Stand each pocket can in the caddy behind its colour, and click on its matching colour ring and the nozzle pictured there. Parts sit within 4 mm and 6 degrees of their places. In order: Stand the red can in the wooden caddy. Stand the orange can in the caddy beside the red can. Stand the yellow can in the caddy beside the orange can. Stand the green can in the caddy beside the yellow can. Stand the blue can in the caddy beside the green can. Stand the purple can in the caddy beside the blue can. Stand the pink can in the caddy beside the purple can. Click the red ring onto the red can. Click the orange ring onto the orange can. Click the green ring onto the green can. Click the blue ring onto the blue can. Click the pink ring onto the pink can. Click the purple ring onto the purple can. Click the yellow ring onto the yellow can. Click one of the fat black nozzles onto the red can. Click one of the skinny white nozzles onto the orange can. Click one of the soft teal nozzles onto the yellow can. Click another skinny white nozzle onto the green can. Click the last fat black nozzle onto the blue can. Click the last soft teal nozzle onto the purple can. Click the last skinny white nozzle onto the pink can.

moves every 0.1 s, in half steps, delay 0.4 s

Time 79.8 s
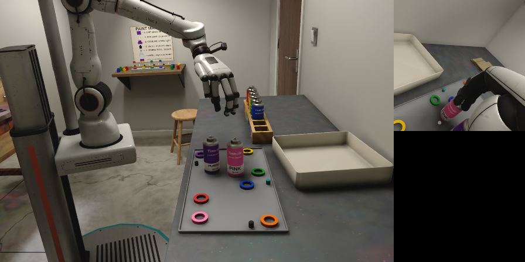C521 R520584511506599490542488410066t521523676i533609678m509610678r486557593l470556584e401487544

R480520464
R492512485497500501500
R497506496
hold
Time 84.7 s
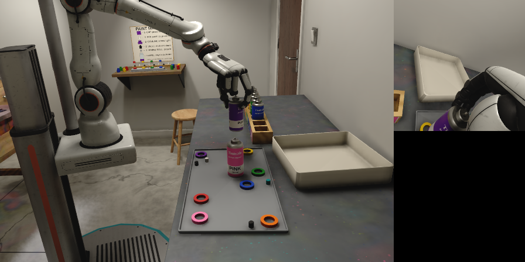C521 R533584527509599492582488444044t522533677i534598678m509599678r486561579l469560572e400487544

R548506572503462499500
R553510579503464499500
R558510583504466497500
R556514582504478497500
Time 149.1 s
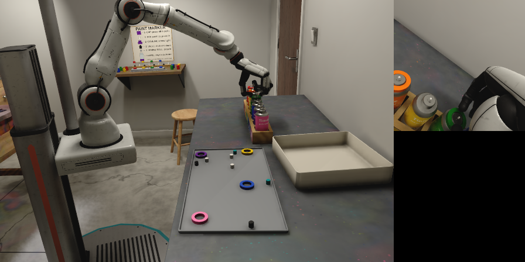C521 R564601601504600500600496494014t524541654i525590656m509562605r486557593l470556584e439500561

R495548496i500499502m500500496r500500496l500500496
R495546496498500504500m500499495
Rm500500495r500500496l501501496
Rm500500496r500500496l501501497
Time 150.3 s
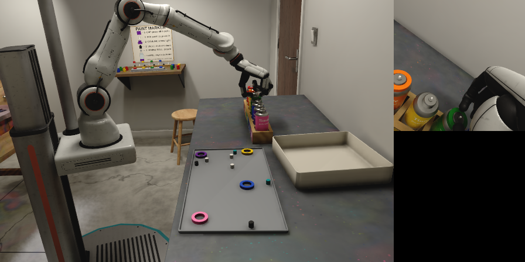C521 R564602601504600501600496494012t523543651i525590653m509562597r486558587l470557579e439500561

R491448464t500499500i500499500r500501502l500500502
R486444438i500498500l501500502
R480460413t500502500
R475480399t500501500l501499501
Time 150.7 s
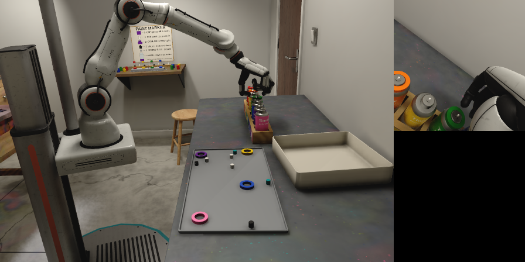C521 R563600601503600500600497494028t523532655i523602656m509562603r486556592l469556581e438499561

R475496390l500499501
R475502390500502500500
R476510393
R476514393
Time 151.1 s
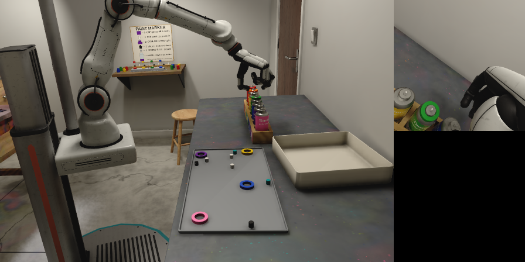C521 R561590589504600500600496494029t523531655i523601657m509561606r486557594l470556584e431495555

R475520395499502502500
R476520397
R477522396497502501500
R476524393
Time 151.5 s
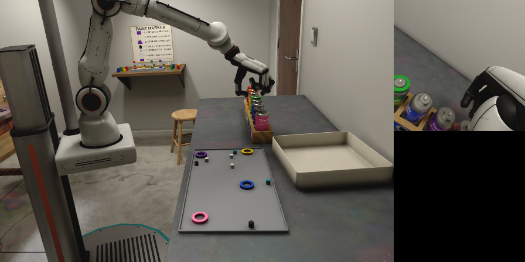C521 R555591563504600500600496493028t523532655i523601657m509561606r486557594l469555584e424491548

R474528397500502500500
R476528397500504500500
R476528397
R477530396
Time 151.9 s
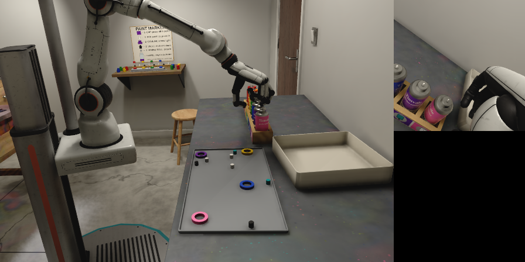C521 R550596540504600500600496492028t523532655i523601657m509561606r486557594l469555584e420490543

R477530396
R476530397497502501500
R476532397
R477532400498502499500
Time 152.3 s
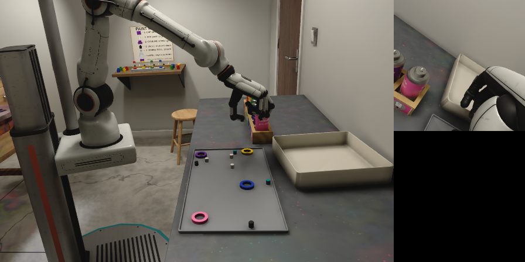C521 R545602518504600501599497490028t523532655i523601657m509561606r486557594l469555584e420491539

R475534399
R476536397
R477538400
R478542403498502499500
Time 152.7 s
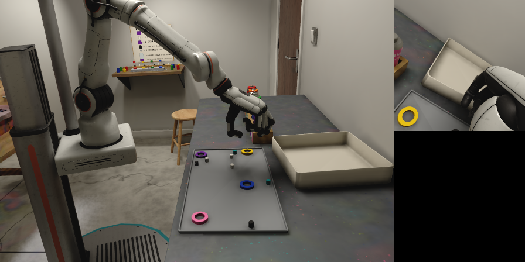C521 R540609496503600500599497489028t523532655i523601657m509561606r486557594l469555584e424492532

R480542413
R483542425
R489536453
R494528475
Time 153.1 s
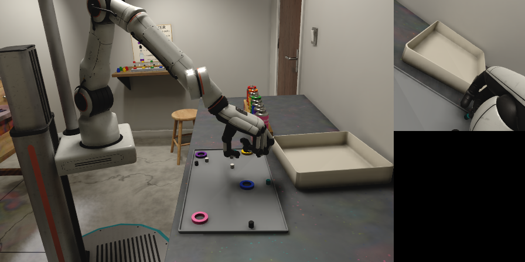C521 R535617474503600501599497489028t523532655i523601657m509561606r486557594l469555584e429496523

R496514494
hold
hold
hold
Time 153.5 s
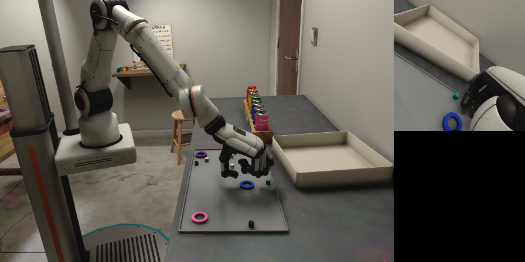C521 R532626461504600501599496488028t523532655i523601657m509561606r486557594l469555584e433501513

R499498502
hold
hold
R498498504
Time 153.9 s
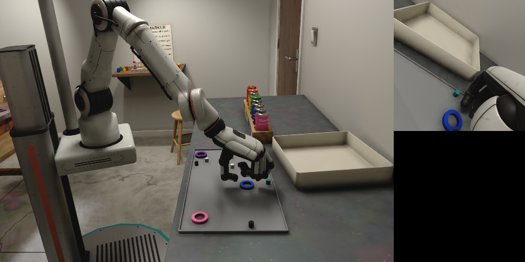C521 R532628459504600500599496488028t523532655i523601657m509561606r486557594l469555584e434502512

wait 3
R501508503
R501518503
R501520503
R502516501
R499514502
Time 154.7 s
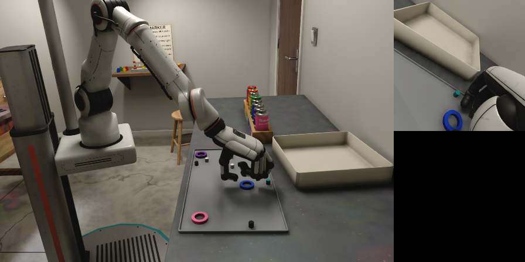C521 R532628460504600500599496488028t523532655i523601657m509561606r486557594l469555584e434502512

R499510502
hold
hold
R499502502t501505500i501497500
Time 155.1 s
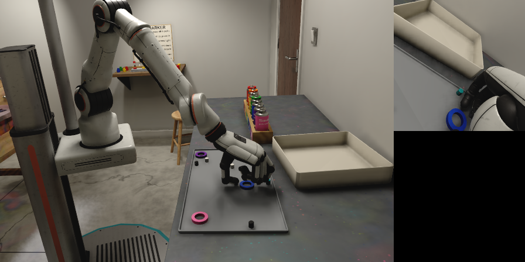C521 R533632460504600500599496488028t523532655i523601657m509561606r486557594l469555584e436503511

Rt501508500i501495500
Ri501495500
Ri500495500
Rt500499500i500499499m500500499
Rt500501499i500497498m500500497r500500497l501501498
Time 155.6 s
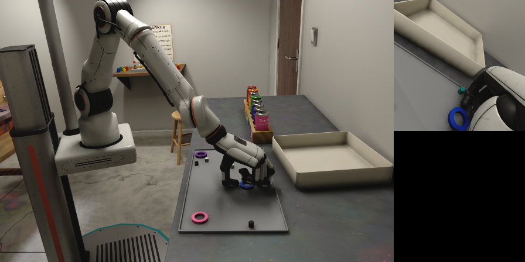C521 R533633460504600500599496488027t523532654i523601657m509561606r486557594l469555584e437504511

Rt500502499i501496498m500499495r500500496l501501496
Rm500500495r500500496
Rt500504500m500500495r500500496l501501496
R499498502m500500495r500500496l501501497
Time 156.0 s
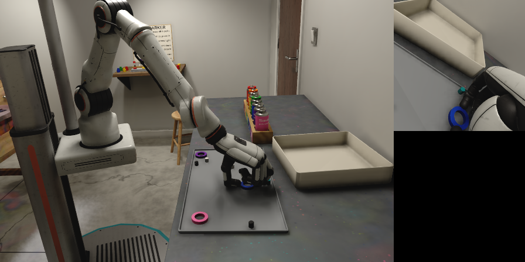C521 R533633460504600500599496488020t524538655i524597657m509561606r486557594l469555584e437504511

R500490504m500500496r500500496l501501497
R501478512i500496499m500500496r499501496l500501497
R504462529m500500496r499501496l500500497
R510454549m500500496r500501496l500501497
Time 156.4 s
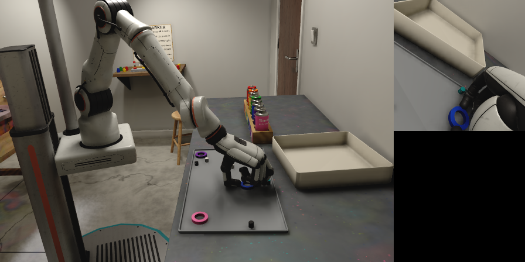C521 R533633460504600500599497488020t524537654i524596656m509561600r486557589l470557580e437504511

R515450570m500501496r500501496l500501497
R518446586499498502500
R519450594m500502498r499502498l500501498
R521454599500496500500
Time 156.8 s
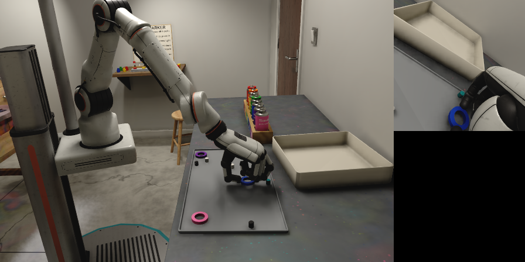C521 R533629463504600500599496488019t524538655i524596656m509561594r486558584l470558576e435502513

R521456599
R521456599502496501500m500501499r500502499
R522460597502496501500
R522460602502496501500
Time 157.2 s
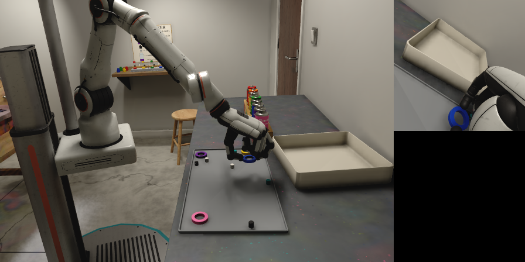C521 R538619480503600499599497489020t524538655i524596656m509563590r486559580l469559573e430496524

R520462601502496501500
R522462602503494499500
R522464602
R523464600502496501500
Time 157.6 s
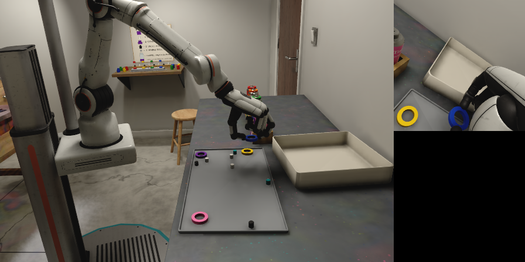C521 R542611498503600499600496491021t524538655i524596656m509564589r486560579l469560572e425493533

R524464603502496501500
R523468600503496499500
R523470600501496498500
R521472603500496500500
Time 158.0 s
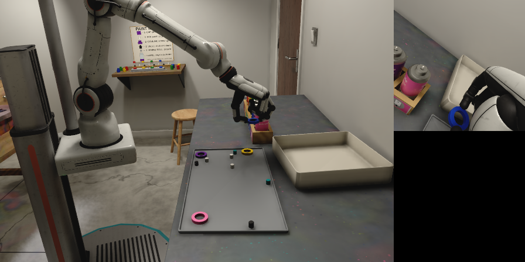C521 R548602523504600499600496495021t524538655i524596656m509564589r486561579l469560572e422491539

R522476602502496501500
R523478604503496499500
R523484604t501505498
R522494602
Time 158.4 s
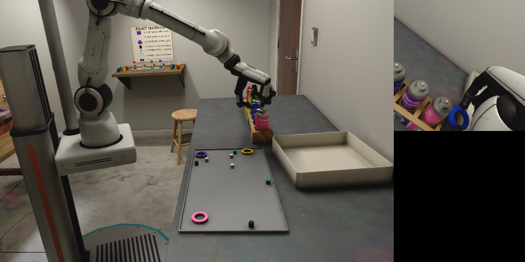C521 R553596542503600499600496497021t524538655i524596656m509564589r486561579l469560572e423491543

R519512589503498499500
R515528574
R509534546
R504530520
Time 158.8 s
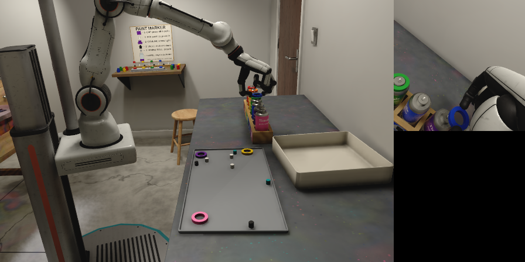C521 R558591565503600499600497500021t524538655i524596656m509564589r486561579l469560572e427493548

R499516502501500498500
hold
hold
hold
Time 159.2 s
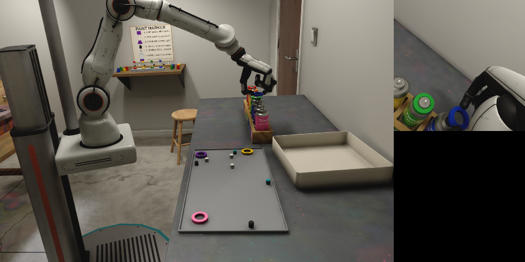C521 R562595583503600500600497501020t524538654i524596656m509564589r486561579l469560572e434496554

hold
hold
R499500497
R498500495
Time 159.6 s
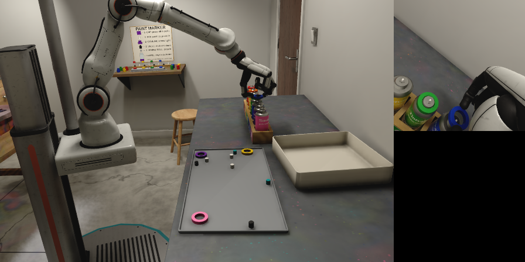C521 R563598584503600500600497501020t524538654i524596656m509564589r486561579l469560572e434496554

R497498496
hold
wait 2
R498504499
R498508499
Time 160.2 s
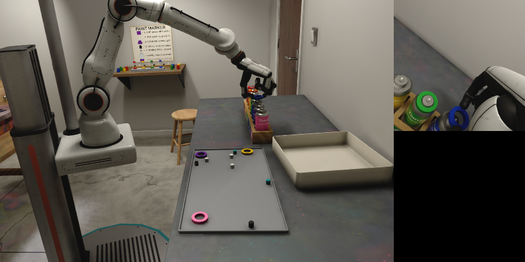C521 R563598584503600500600497501020t524538654i524596656m509564589r486561579l469560572e434496554

R497512501
R498512499
R498514499
R499512497
R498510499
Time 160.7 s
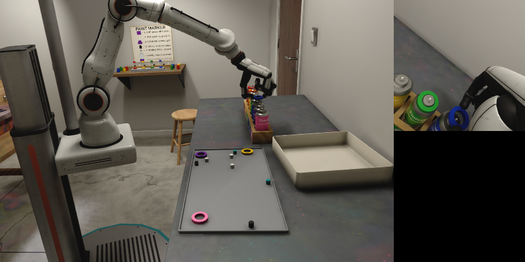C521 R563599584503600500600497501020t524538654i524596656m509564589r486561579l469560572e435496554

R498508499t499504499
hold
hold
hold
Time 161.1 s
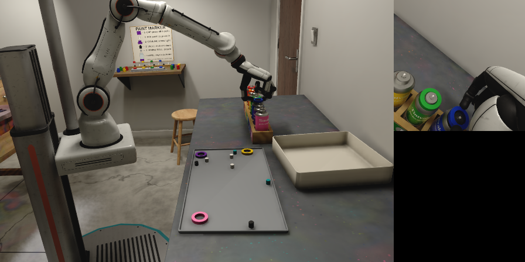C521 R563602584503600500600497501020t524538654i524596656m509564589r486561579l469560572e436497554

R499500497t500503499i500497500
Rt500501500i500499500
Rt500499500i500501500
Rt500499500
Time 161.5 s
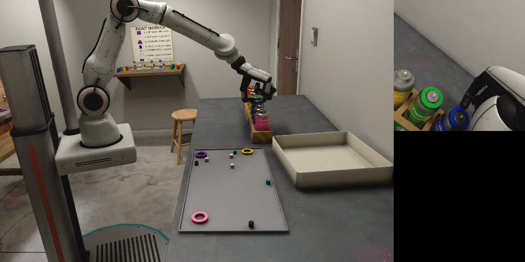C521 R563603584503600500600497501020t524538654i524596656m509564589r486561579l469560572e436497554

R498496499t500498500i500502500
R498490499t500497500i500503500
R498486499
R496484498i500501500m500499503r500499502l500499502
R497488496m500499508
R499490497m500499508r500497509l501497507
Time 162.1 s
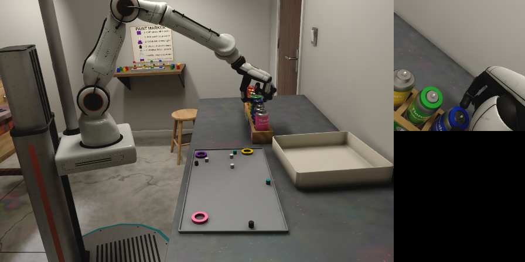C521 R563603584503600500600497501024t523536654i524598656m509564589r486561579l469560572e436497554

R499494497m500500509r500498506l501498504
Rm500499508l501498507
Rm500499507r500500503l501499506
Rl501499506
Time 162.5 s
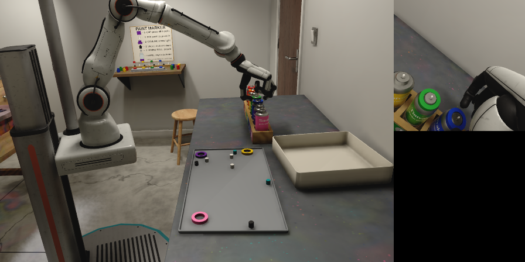C521 R563601584503600500600497501026t523534654i524600656m509563594r486560581l469559574e435496554

Rt500504500i500497500m500500502r500499506
Rt500506500i500495500
R498500499i500495500
Rt501503500i501495500
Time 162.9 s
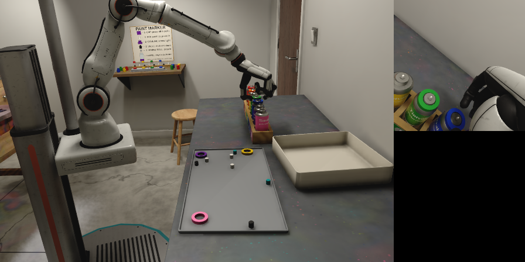C521 R563601584503600500600497501026t524534654i524600656m509562603r486558588l469556581e435496554

hold
Rt500501500i500497500
R498500499t500502500
R498502499t500499500
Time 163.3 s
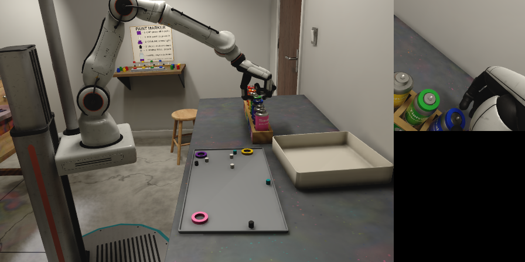C521 R563601584503600500600497501018t524539654i524595656m509562605r486557593l470555585e435496554

R498508499t500501500i500497499m500500497r500501497l500501497
R499514497t500499500i500499500m499500500r499500500l501500500
R498524499t500502500i500498500m500500499r500500499l500500499
R496532498m500500496r500501497l500500497
